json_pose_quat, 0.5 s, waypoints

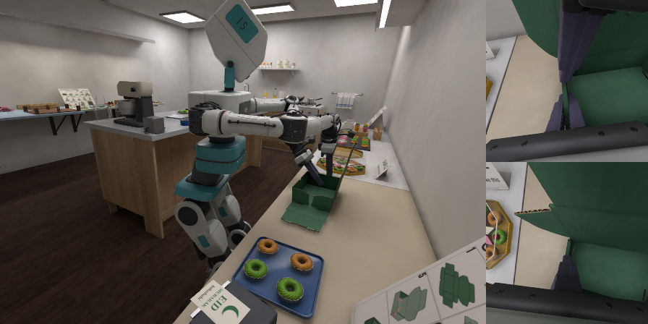R 542 68 904, 18 18 -97, -24 -95 -22, 0. L 514 82 847, 65 -19 -74, -28 -96 1, 10. Base. Camera 374 -955 1290, -22 91 -34, 97 25 4
{"right": {"position": [0.542, 0.068, 0.904], "rotation": [0.101, -0.983, 0.130, -0.076], "gripper": 0.000}, "left": {"position": [0.514, 0.082, 0.847], "rotation": [0.055, 0.923, -0.130, 0.359], "gripper": 0.010}, "base": [0.000, 0.000, 0.000]}

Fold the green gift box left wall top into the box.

{"right": {"position": [0.543, 0.068, 0.886], "rotation": [0.094, -0.984, 0.131, -0.074]}, "left": {"position": [0.515, 0.081, 0.840], "rotation": [0.054, 0.924, -0.130, 0.356], "gripper": 0.008}}
